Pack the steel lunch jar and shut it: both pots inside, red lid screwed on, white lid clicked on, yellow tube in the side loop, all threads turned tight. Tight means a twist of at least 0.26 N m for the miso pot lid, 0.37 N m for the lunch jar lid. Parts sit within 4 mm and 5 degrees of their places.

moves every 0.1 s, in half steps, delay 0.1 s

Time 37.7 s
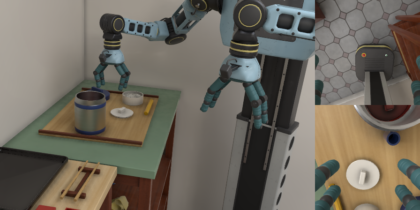C521 R465604568503600496404504529069t518459631i519544631m481544631r481457631e522560621 L549574441500600500419500558112t519566631i519434631m481434631r481566631e625524434

R550598574531516495500t500505500i500489500m500488500r500512500
R534576549520510496500t500505500i500490500m500490500r500505500
R520546526i500495500m500495500r500506500
Rt500503499i500496499m500496499r500505499
Rt500509498i500487497m500487497r500515497
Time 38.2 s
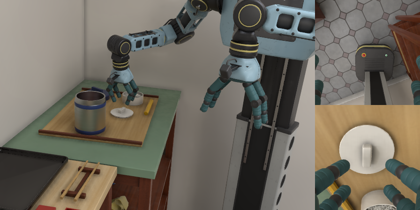C521 R475624584509598518409500542040t518472631i519529632m481528632r481470632e529559623 L549574441500600500419500558112t519566631i519434631m481434631r481566631e625524434

R504502501501500501500t500501500i500498500m500498500r500502500
hold
Ri500504501r500495501
hold
Rt500505500i500495500m500495500r500505500
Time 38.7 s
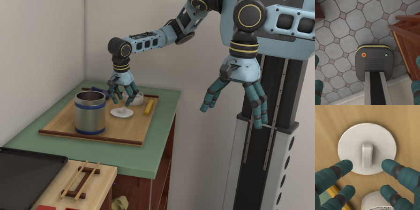C521 R476625585508598519409500542034t518475631i519525631m481525631r481475631e529560623 L549574441500600500419500558112t519566631i519434631m481434631r481566631e625524434

R503506500500502500500
R503516500500504500500t500505500i500495500
R503530500500506500500t500505500i500495500m500495500r500505500
R501536501500506500500t500505500i500495500m500495500r500505500
R501534501t500505500i500495500m500495500r500505500
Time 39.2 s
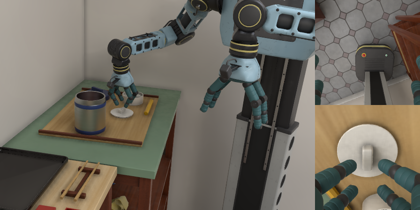C521 R476627585509598519410500544023t518480631i519520631m481520631r481480631e529560623 L549574441500600500419500558112t519566631i519434631m481434631r481566631e625524434

R501526501t500505500i500495500m500495500r500505500
R503516500t500505500i500495500m500495500r500505500
Rt500505500i500495500m500495500r500505500
Rt501500500i500499500m500495500r500505500
Rt500499500m500495500r500505500
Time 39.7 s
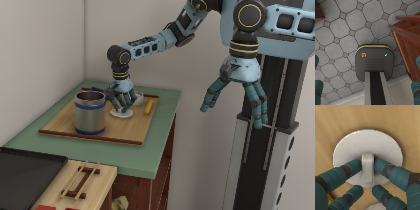C521 R476632585509598519411500545011t518487631i519514632m481512631r481488631e529562621 L549574441500600500419500558112t519566631i519434631m481434631r481566631e625524434

Ri500500499m500495500r500505500
Rm500495500r500505500
Rt500507497i500489496m500492496r500508496
Rt500519491i500472486m500476485r500524485
Rt500528483i500459472m500464470r500536470
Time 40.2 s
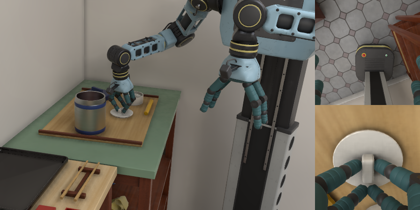C521 R476632585509598519411500545012t518486631i519515631m481507631r481493631e529562621 L549574441500600500419500558112t519566631i519434631m481434631r481566631e625524434

Rt500529481i500458467m500462466r500538466
Rm500463467r500537467
R501498496t500528482 B499499500
R500500492t500528483 B497498500
R499500486i500458467 B494497500
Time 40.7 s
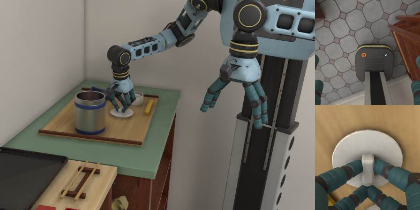C521 R476632585509598519411500545007t518489630i519512631m481505630r481495630e529562621 L549574441500600500419500558112t519566631i519434631m481434631r481566631e625524434

R499500480 B491496500
R499500475 B490494500
R500500470 B488493500
R497500465e475508486 B487493499
R496500462 B486493499
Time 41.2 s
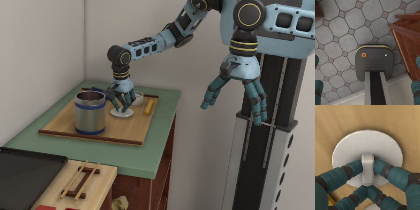C521 R476632585509598519411499545007t518489630i519512631m481505630r481495630e527563624 L550574446500600500419500558112t519566631i519434631m481434631r481566631e626524439

R498498460 B486492500
R498500460 B486492500
R496498462499502499500 B487493500
R497500465 B489494500
R498498469 B490495500
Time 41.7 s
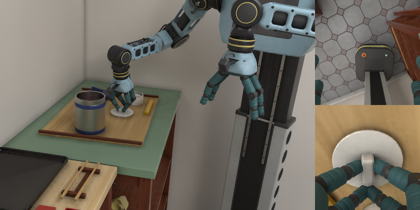C521 R476633586509598519411499545007t518489630i519512631m481505630r481495630e524565629 L550574454500600500419500558112t519566631i519434631m481434631r481566631e626524447

R500500473 B492496500
R500500479 B494497500
B497498500
hold
hold
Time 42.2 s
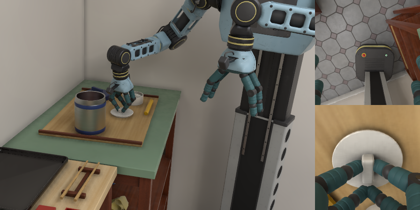C521 R476633585510598519411500546007t518489630i519512631m481505630r481495630e522567630 L551574459500600500419500558112t519566631i519434631m481434631r481566631e627524451

hold
hold
hold
R503478503500500500500
R505456510
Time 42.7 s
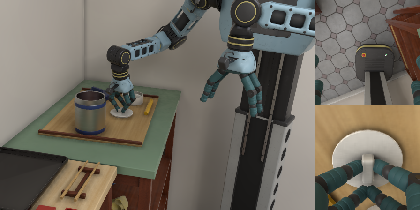C521 R476633585510598519411500546007t518489630i519512631m481505630r481495630e522567630 L551574459500600500419500558112t519566631i519434631m481434631r481566631e627524451

R511428539
R521414572
R531422610
R536442637
R540472651
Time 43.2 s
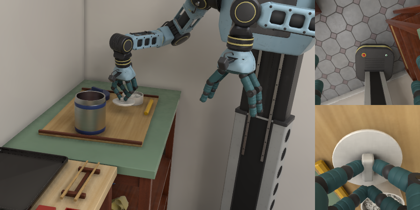C521 R478621593509598518411500546007t518489630i519512631m481505630r481495630e527563637 L551574458500600500419500558112t519566631i519434631m481434631r481566631e627524451

R537494648t500527484i500458466e602462539
R530512620e585484516
R522522584e560498502
R514520547
R508512524
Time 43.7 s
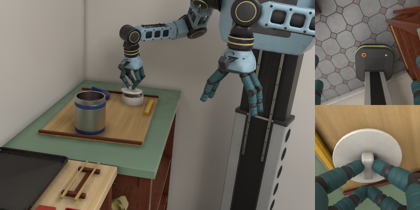C521 R483619618510598518411500546007t518489630i519512631m481505630r481495630e545557644 L551574459500600500419500558112t519566631i519434631m481434631r481566631e627524451

hold
hold
R503500503501500501500
hold
hold
